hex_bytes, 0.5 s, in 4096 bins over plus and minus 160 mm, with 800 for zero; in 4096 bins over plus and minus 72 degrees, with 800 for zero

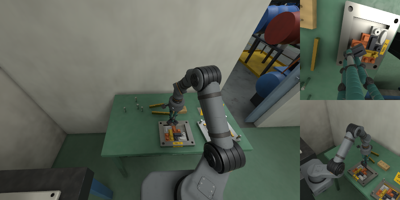R 171 749 535, -1 100 0, 83 1 -55, 21. Base. Camera 1695, 0 72 70, 100 0 0

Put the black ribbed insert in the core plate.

996BA38CA802802BFFEB2800800800
